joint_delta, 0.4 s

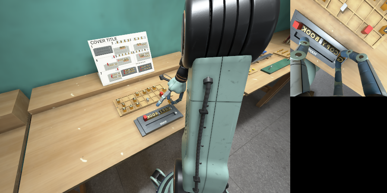R joints 63 8 117 27 55 28, 221 -319 88, 18 12 -98, -27 -95 -17, 68, tips 0 -87 145, 13 7 146, -21 10 149. Torso joints 204. Base. Camera 28 146 577, 45 -57 -69, -78 -62 0

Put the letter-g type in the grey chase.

R544450611534459409485t500500500i495500498m504500498
